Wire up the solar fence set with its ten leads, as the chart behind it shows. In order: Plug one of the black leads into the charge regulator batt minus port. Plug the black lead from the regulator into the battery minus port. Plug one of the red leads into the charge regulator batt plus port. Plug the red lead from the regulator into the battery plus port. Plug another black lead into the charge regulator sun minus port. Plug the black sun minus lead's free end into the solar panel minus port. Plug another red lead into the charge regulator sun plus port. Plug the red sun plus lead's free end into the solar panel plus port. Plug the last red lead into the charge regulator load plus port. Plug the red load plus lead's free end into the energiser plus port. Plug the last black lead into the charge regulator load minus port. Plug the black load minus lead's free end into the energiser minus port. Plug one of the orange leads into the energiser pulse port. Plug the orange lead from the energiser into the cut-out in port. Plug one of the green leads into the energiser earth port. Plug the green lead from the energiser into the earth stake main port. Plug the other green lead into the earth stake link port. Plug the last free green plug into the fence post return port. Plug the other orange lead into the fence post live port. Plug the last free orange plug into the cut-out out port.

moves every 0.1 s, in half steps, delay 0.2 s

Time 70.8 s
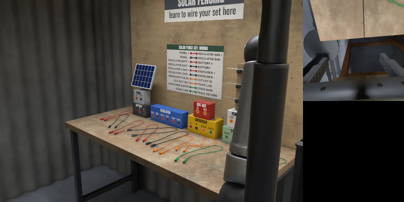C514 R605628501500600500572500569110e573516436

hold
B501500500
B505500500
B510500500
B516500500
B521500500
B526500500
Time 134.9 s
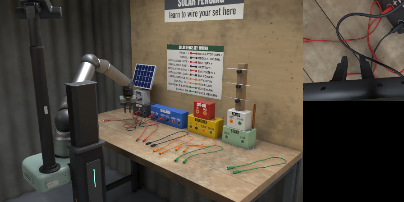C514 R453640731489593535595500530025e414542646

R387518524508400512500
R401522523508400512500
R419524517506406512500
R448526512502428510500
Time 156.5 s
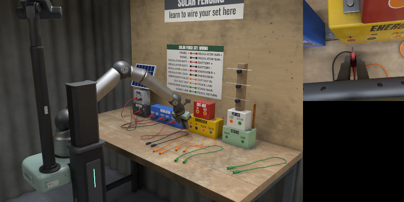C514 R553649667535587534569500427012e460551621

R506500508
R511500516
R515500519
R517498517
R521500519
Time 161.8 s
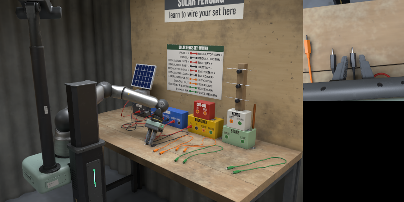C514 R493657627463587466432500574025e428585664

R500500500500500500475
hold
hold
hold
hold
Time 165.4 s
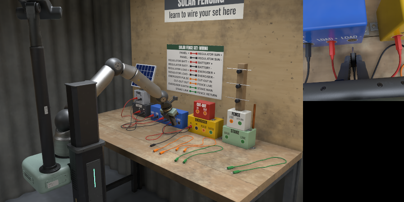C514 R536649685536587533569500427012e448547631

R516500515
R516500515
R523500521
R525500523
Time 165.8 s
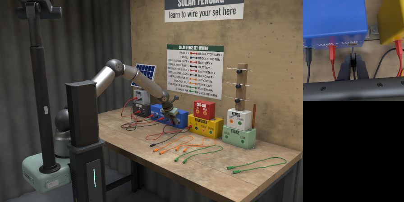C514 R538649688535587533569500427012e450550633

R519500517
R514500512
hold
hold
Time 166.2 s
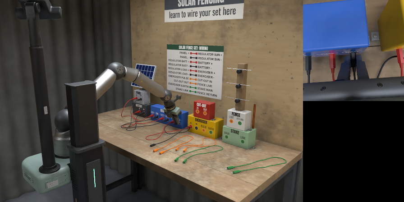C514 R541649690534588532569500427012e451554635

R504500504
R498500500
R498500498
hold
hold
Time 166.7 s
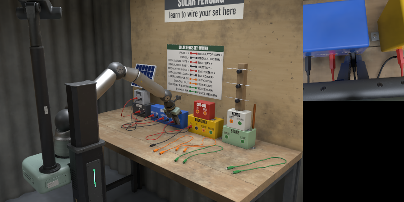C514 R541649690535587533569500427012e451553634

R498498500500500500513
R500498500
R500496500
R500496498
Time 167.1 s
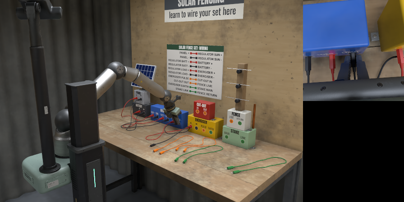C514 R541649690536587533569500427023e451553634

R494492494
R488488490500502500500
R479476477500508500500
R469468465500520500500
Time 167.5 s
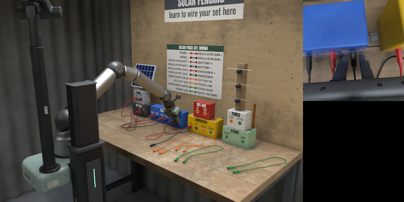C514 R541648690536587533569500427025e450552633

R458470449500546500500
R452480438500572500500
R452486430500588500500
R454490427498596500500
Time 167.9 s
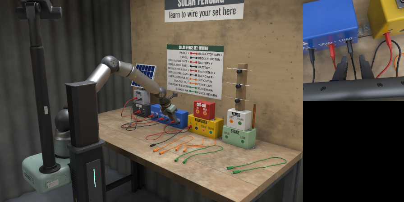C514 R534642682541587526554500416025e440544634

R456492427498598500500
R456496427498600498500e417580581
R458500423498600498500e446586566
R458502425498598498500e474580549
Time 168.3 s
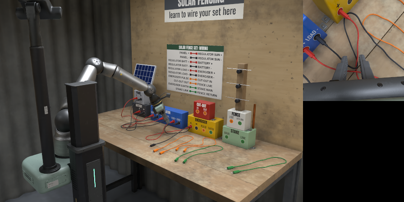C514 R524640666548587494487500401025e416550651

R458504423498598500500e499570536
R459508421500598500500e521560525
R461510421500598500500
R463512421498598502500
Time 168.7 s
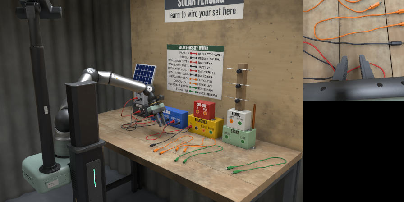C514 R515640649532587462423501436025e409566662

R463516421498598502500
R464520423500598500500
R468522433500596500500e570532488
R476524445500592502500
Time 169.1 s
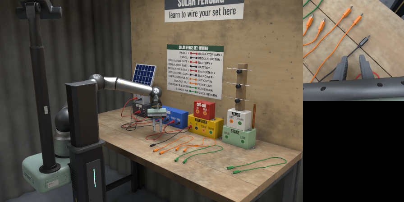C514 R506642632498587451400500506025e419574663

R485524468500570502500
R493520484500546502500
R496512496500524500500
hold
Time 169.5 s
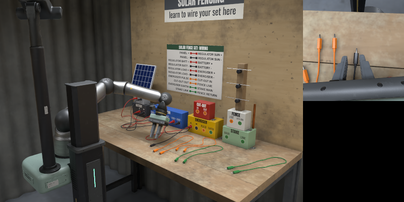C514 R501647620468587463425500566025e433580660

hold
hold
R498514504
R494530508
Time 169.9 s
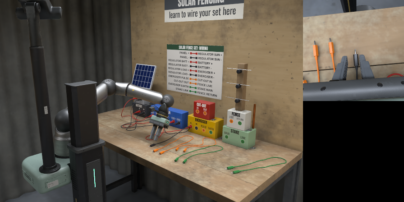C514 R500649619464587466432500573025e435581659

R496532506
R498528502
R500522498
R500516500
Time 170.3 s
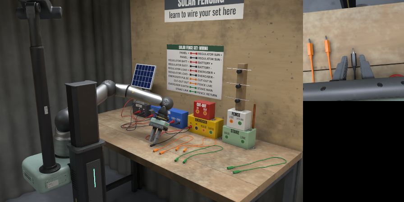C514 R500654621464587466432500573025e435583660

R500508500
R500504500
hold
hold
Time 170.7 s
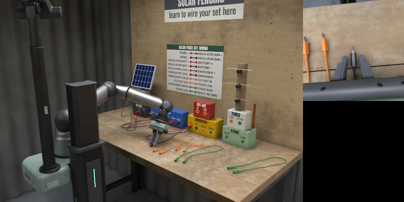C514 R500657620464587466432500573025e435585660

R500500500498500500475
hold
hold
hold
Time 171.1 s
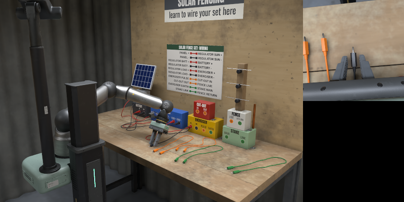C514 R500658620464587466432500573017e435585661

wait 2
R500492500
R502482502500498500500e498494500
R508466506500484500500e492488502
R518454511500466500500e482480503
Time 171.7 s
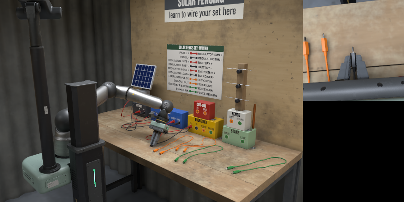C514 R500657620464587465432501573012e435585661

R531452517500440500500e470476507
R545456525500416500500e460474509
R555464530500406500500e458470507
R559474532500406500500e460472505
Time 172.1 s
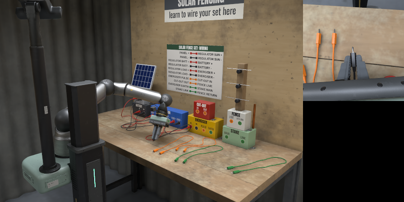C514 R504648623474587458415500553012e431581661

R563484534500406500500
R563488536500404500500
R565492536500404500500
R565496534500404500500
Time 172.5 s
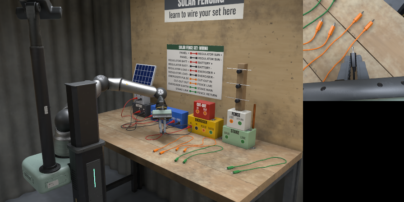C514 R516642630508587451401500483012e423574662

R565500534502404500500
R563502536502404500500
R563504536502404500500
R561508536502404500500
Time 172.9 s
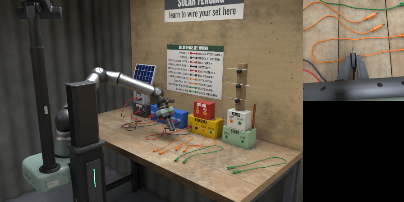C514 R531641638539587469438499421012e423561656

R559510536502408502500
R557510538502412502500
R557512540502412500500e606486385
R557514540502412500500e603514397
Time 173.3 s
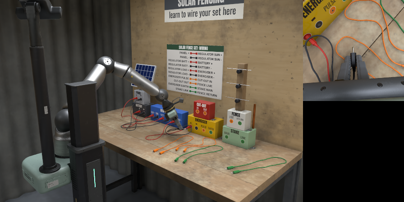C514 R544643646549587502506499400012e439545636

R551520538502432500500
R543520531504458500500
R527518525502478502500
R518514515
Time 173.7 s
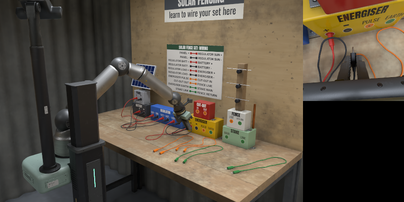C514 R557646655539587529562499422012e460547616

R508508508
hold
hold
hold
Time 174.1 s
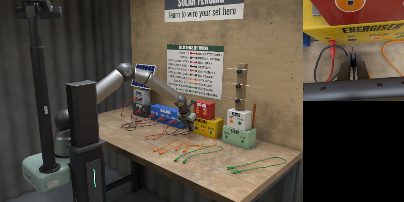C514 R561649659535587534570500428012e465552615

hold
R506500506
R512500512
R515500517
R517498517
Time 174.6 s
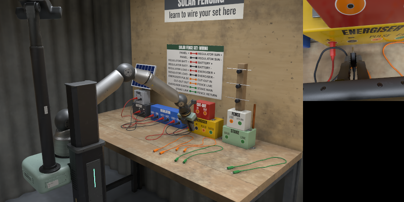C514 R562649660535587534569500428012e465553616

R521500521
R525500525
R517500517
R512500510
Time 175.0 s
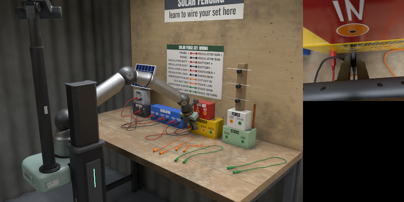C514 R565649663535588533569500428012e467558618

hold
hold
R504500504
R498500500
hold
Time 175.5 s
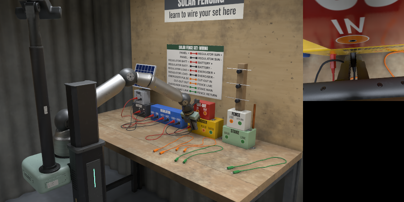C514 R566649664534588533569500428012e468560619

R498498498
hold
hold
R498498500500500500513
R500498500
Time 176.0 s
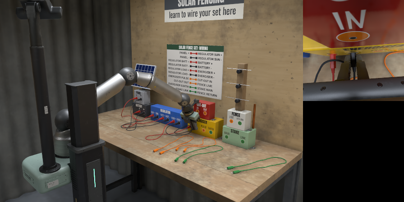C514 R566649664535587534569500428012e468559619

R500496500
R500494498
R494490496
R488486490
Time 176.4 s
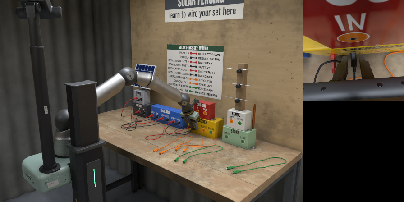C514 R566648664535587534569500428025e468559619

R477476477500508500500
R463468461500520500500
R450470448500546500500
R444480438500570500500
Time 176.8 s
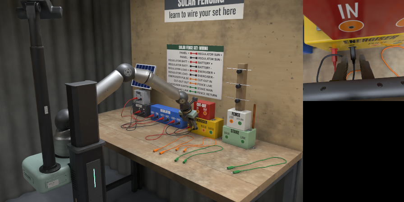C514 R562644660537587532566500425025e465553617

R440488432500586500500
R442492428500594500500
R442494428498596500500
R442496428498596500500
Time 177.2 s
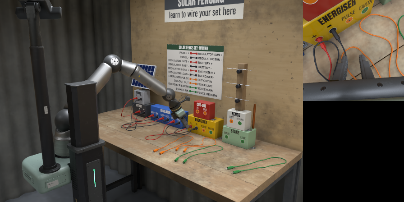C514 R550640646548587509517501401025e447542626

R444498426498596500500
R444502426498598500500
R444504426498598500500e478586565
R444506428498596500500
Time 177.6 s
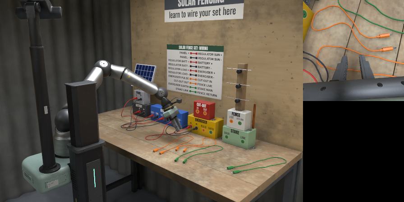C514 R536640627539587471440500420025e429556651

R444510428498596500500
R444512426498596500500
R444516426498596500500
R446518426498596502500
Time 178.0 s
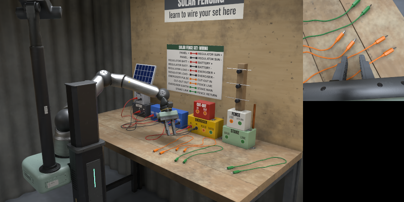C514 R525641613514587453404501472025e429567657

R454522434500594502500
R464526449500588500500e565538476
R475524467500568500500e555534478
R489520484500546500500
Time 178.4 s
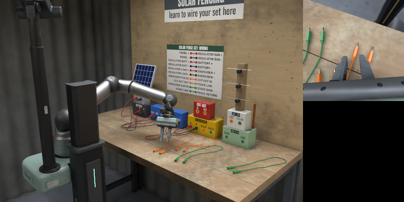C514 R514645598479587455410500543025e441576655

R496510494500522500500
R500504500500506500500
hold
R500500500
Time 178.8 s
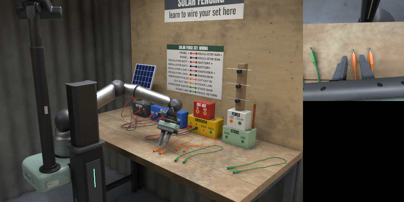C514 R512649595467587463426500568025e449581651

R500504500
R500524500500498502500
R500544498
R500540498500498500500
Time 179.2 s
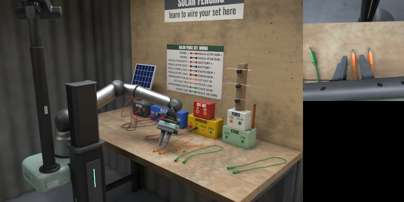C514 R512650595467587463426500567025e449581651

R500526500
R500512500
hold
hold
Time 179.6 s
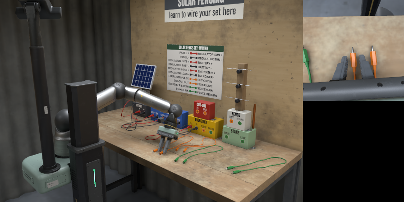C514 R512657595467587463425500566025e450585652

hold
R500500500500500500475
hold
hold
hold
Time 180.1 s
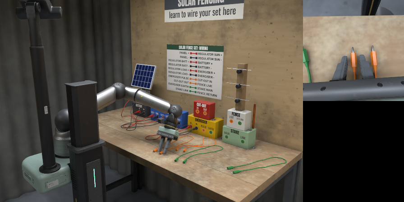C514 R512657595467587463425500566014e451585652

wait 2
R500490502
R504478504500496500500
R512462510500482500500
R521450519500462500500
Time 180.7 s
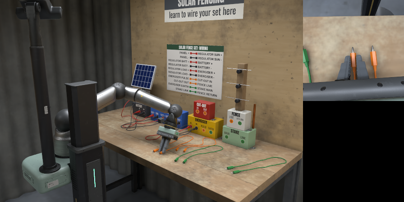C514 R512657595467587463425500566012e450585652

R537450533500434500500e453470521
R551458546500410500500e445466522
R558468554500400500500e443462518
R562476556500396500500
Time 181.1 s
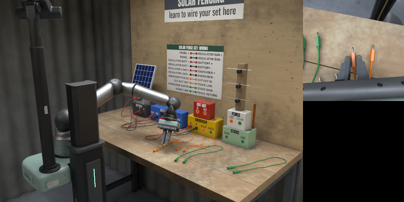C514 R517647599479587455409500541012e445579654

R566486558500394498500
R566490560500396498500
R566494560500396500500
R566498560502394500500
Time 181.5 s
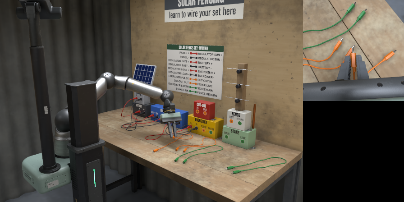C514 R530642612517587453407500464012e434569656

R566504558502394502500
R564506558502396502500
R564508558502400500500
R560506554502402500500
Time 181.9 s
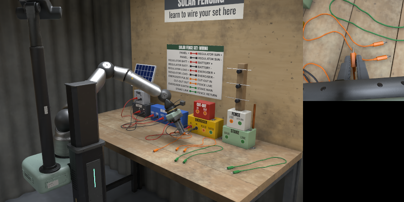C514 R545641625545587480461499408012e437551643

R562510556502402500500e596494377
R564514556504404500500
R558520552504426500500
R549522542504452500500
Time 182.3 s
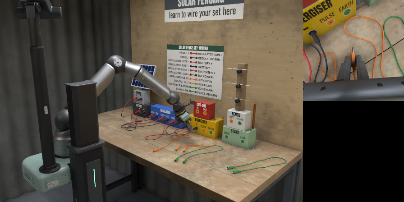C514 R560644640544587520543499410012e461546612

R533522533502476502500
R521516519
R510508508
hold
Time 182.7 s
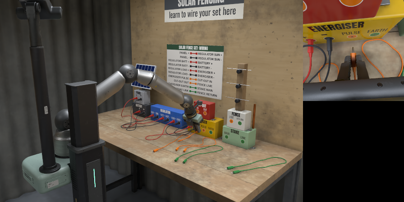C514 R569648648535587534569500428012e470555609

hold
R500500500
hold
R504500506
R512498512
